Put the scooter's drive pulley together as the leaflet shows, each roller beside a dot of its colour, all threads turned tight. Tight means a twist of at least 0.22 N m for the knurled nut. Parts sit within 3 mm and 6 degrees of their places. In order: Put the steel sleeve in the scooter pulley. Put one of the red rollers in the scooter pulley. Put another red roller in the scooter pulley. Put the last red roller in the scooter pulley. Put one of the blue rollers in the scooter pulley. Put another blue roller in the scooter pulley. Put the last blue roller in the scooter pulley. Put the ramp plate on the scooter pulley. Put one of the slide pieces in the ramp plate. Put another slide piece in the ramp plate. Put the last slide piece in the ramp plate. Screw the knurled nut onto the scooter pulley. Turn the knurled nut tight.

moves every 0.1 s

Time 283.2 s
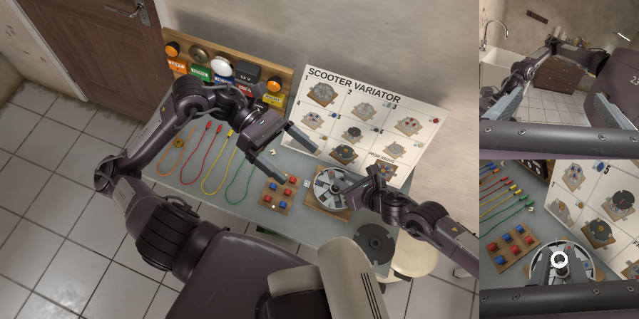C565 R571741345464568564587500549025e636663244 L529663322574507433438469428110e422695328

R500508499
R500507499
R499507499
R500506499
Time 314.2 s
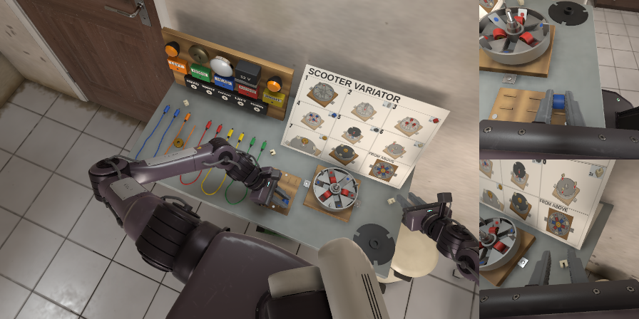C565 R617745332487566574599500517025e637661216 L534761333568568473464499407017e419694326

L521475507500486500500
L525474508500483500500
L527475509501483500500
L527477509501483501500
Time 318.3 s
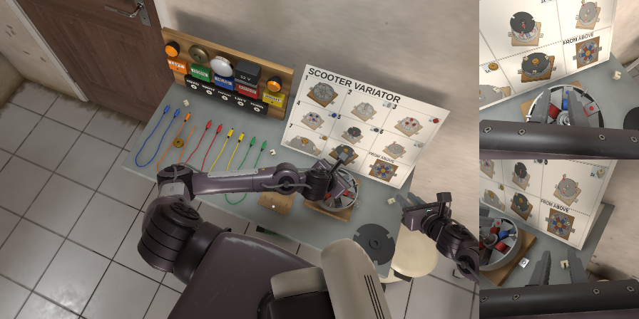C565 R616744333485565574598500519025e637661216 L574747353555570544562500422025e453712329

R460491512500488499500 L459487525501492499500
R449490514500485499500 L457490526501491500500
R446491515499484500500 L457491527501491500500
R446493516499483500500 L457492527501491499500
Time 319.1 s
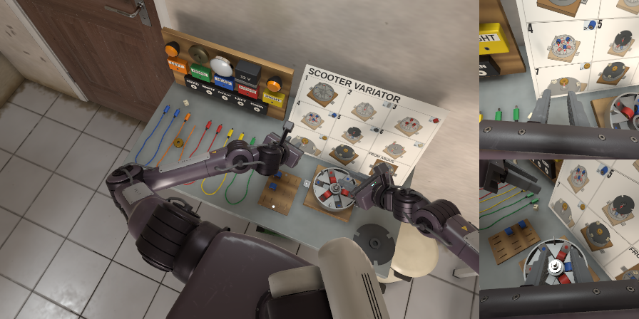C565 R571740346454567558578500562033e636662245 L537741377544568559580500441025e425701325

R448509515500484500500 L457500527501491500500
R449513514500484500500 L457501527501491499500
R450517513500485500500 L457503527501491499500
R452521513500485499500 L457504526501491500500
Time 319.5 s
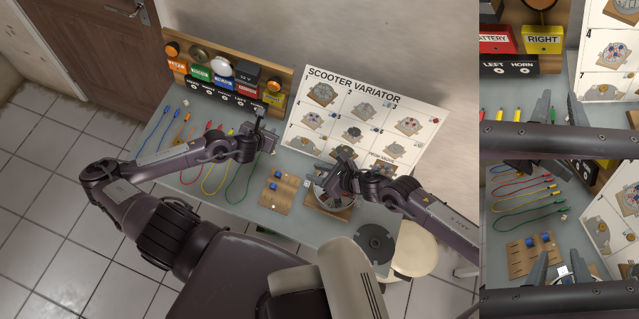C565 R548746353442567545561500579033e627667264 L518741390536567565588500452025e414691324

R454523512500486499500 L458505526501491500500e486483496
R456524511500487500500 L460506525501492500500
R465520509500489500500 L466506520501493500500
R475514506500492500500 L476504513501495500500
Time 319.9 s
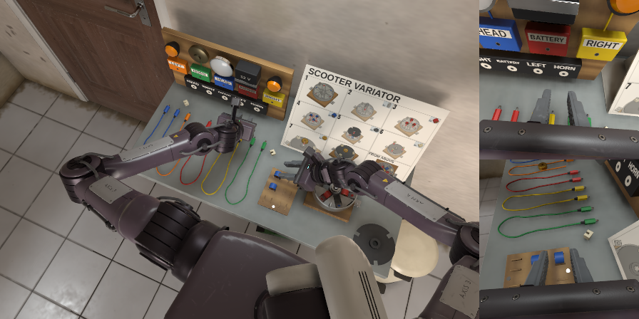C565 R531756358435568533545500589033e613673280 L502744400529566569592500462025e408682322

R488507502500496500500 L488501505
L497499501501499500500
hold
R501499499
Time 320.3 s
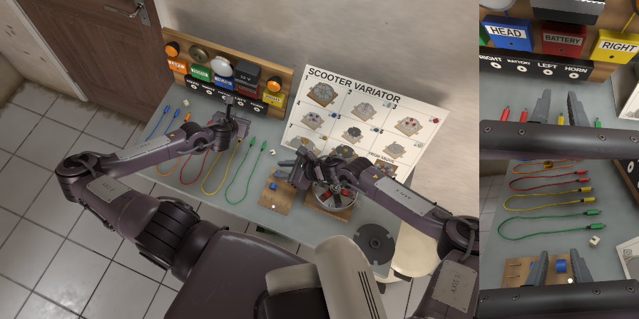C565 R526759360433568530541500591033e609674282 L497745403526565571594500465025e408681322

hold
hold
R500505499
R501510499
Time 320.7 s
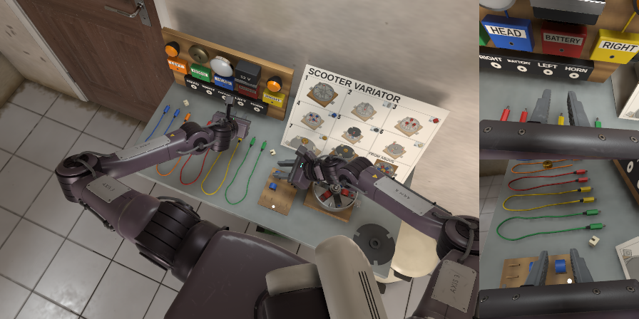C565 R526760360433568530541500591033e609675283 L497745403526566571594500465025e408681322

R501513499
R501513500
R500509499
R500505499
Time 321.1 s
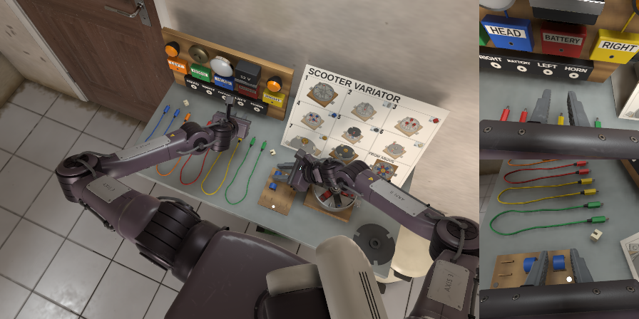C565 R526765360433568530541500591033e607678283 L497745403526566571594500465025e408681322

R500502498
hold
R501499499500501500480
hold
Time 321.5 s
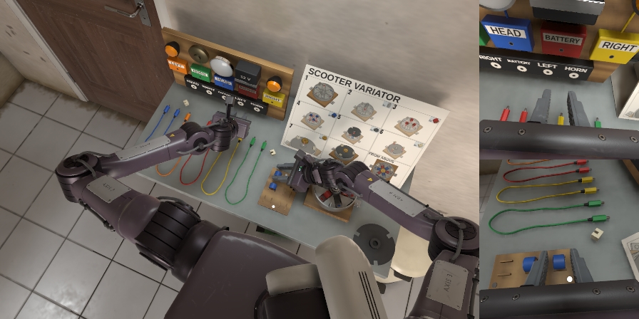C565 R526766360433568530541500591033e606678283 L497745403526565571594500465025e408681322

hold
hold
R500499498
hold
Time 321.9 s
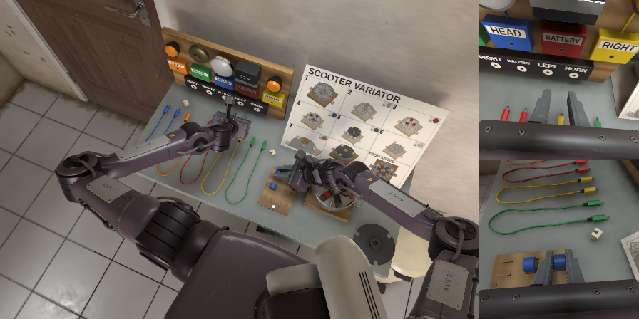C565 R526766360433568530541500591017e606678283 L497745403526566571594500465025e408681322

R501498498
R504491498500499500495
R508483496
R518475492
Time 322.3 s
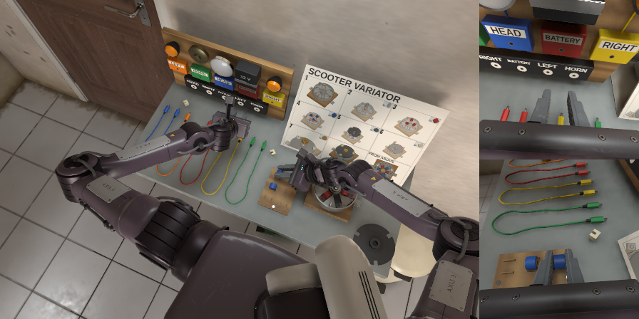C565 R527763360433568530541500591017e609676282 L497745403526566571594500465025e408681322

R530471489500500499500
R537470487
R540474485
R542480484499499499500e521478480
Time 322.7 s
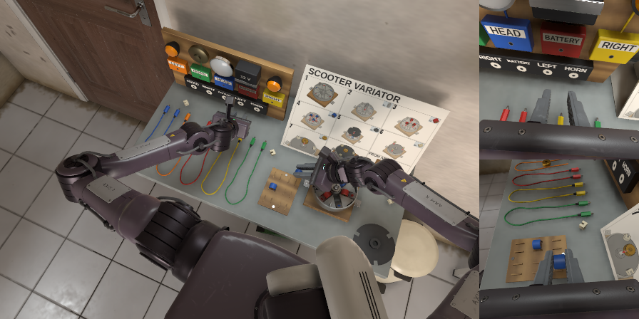C565 R543750355434569530541500591017e621666273 L497745403526565571594500465025e408681322

R542486484
R540496486500500499500
R535506487500500499500 L500499498
R522512491
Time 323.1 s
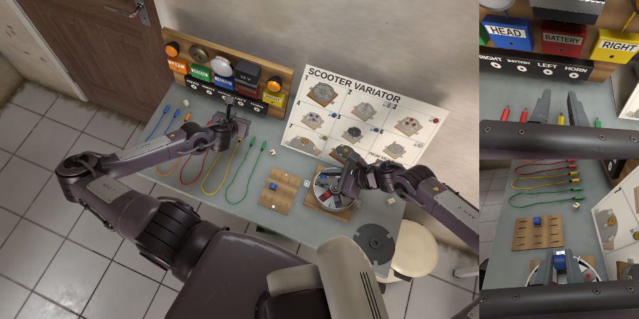C565 R560748349435570529541500591017e628661264 L497745403526566571594500465025e408680322

R510513496
R503509498
hold
hold
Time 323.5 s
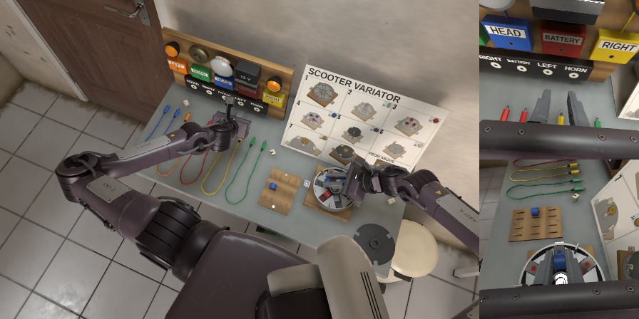C565 R563752348435571529540500592017e628663264 L497745403526566571594500465025e408680322

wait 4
R501499499
hold
R501499498
hold
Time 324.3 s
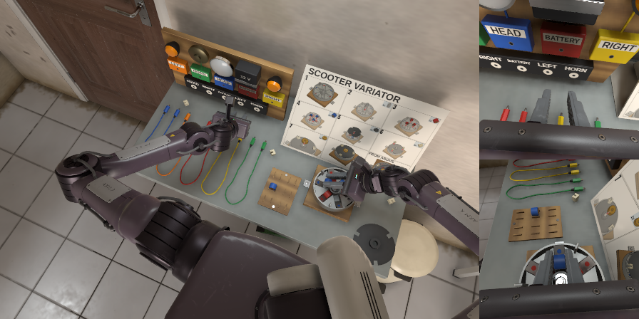C565 R563752348435571529540500591017e628662264 L497745403526566571594500465025e408680322

hold
R500505499
R499511499
R499513499
R500511499
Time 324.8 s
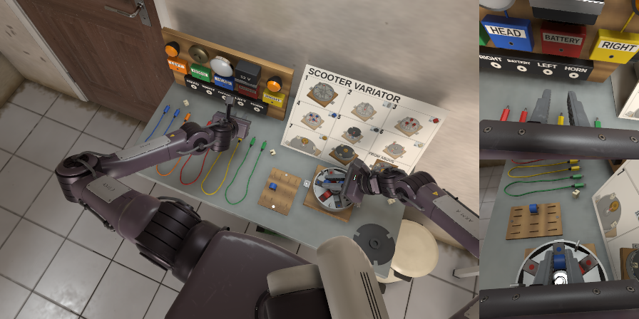C565 R563756348435571529540500592017e627665265 L497745403526566571594500465025e408680322

R501508499
R501505498500500500510
R500502499500500500508
hold
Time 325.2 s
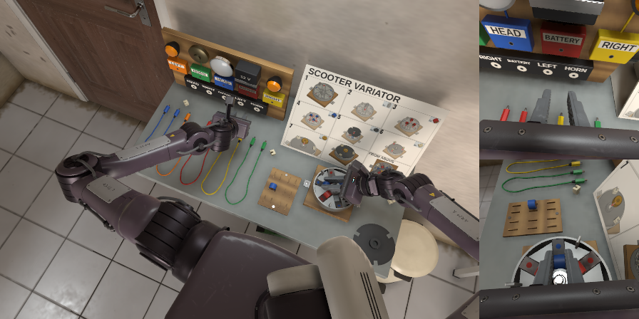C565 R563759348435571528540500592017e626666266 L497745403526566571594500465025e408680322

hold
hold
hold
hold
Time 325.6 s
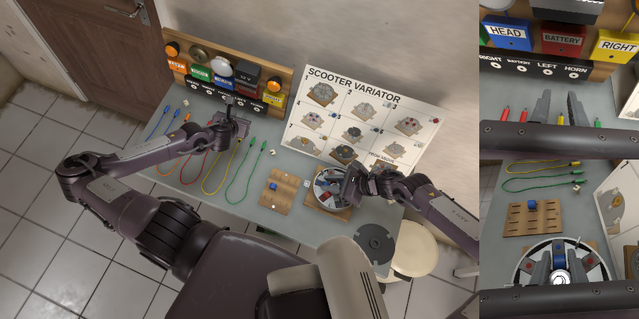C565 R563759348435571528540500592025e626666266 L497745403526565571594500465025e408680322

hold
R500492498
R498484498
R491477499
R481476500500500500508
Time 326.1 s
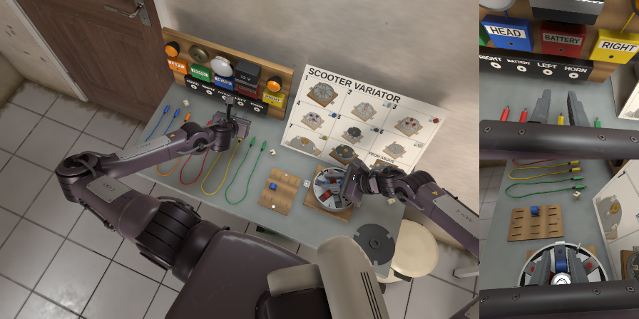C565 R561753348435571529540500592025e627663265 L497745403526566571594500465025e408680322

R468485500
R457496500501500501500
R453505500
R453510500501500502500
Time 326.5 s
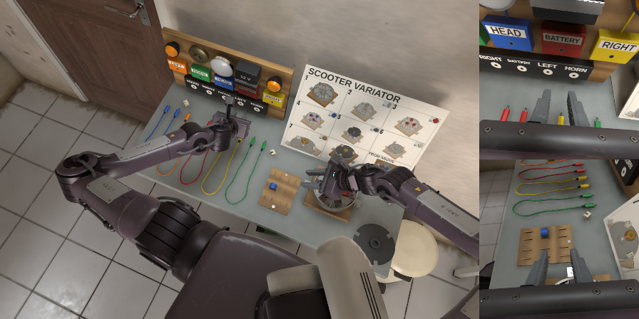C565 R544750348435570529540500592033e624665270 L497745403526566571594500465025e408680322

R454514500
R457516500
R464514500
R475511499500501501500
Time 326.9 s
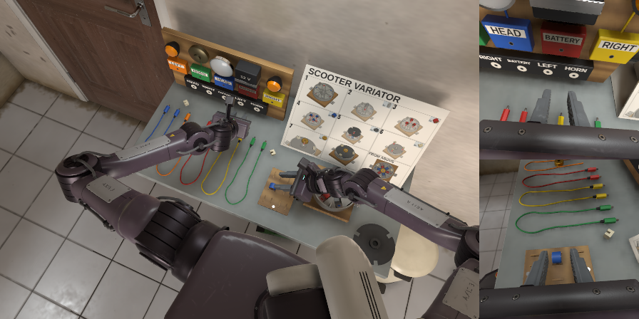C565 R525757349434569529540500592033e615673278 L497745403526566571594500465025e408680322

R488506498
hold
hold
hold
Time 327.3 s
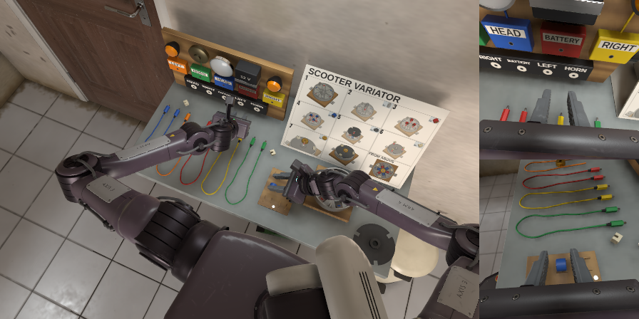C565 R522759349433568530541500591033e613675279 L497745403526565571594500465025e408680322

R500505500501499500500
R500510500
R500513499
R501512499
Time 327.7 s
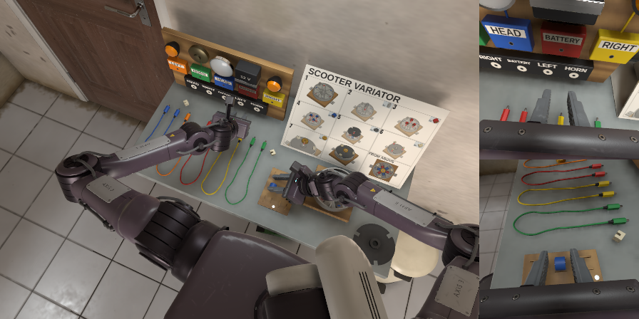C565 R522762349433568529540500592033e612677279 L497745403526566571594500465025e408680322

R501509499
R501505499
R500502499
hold
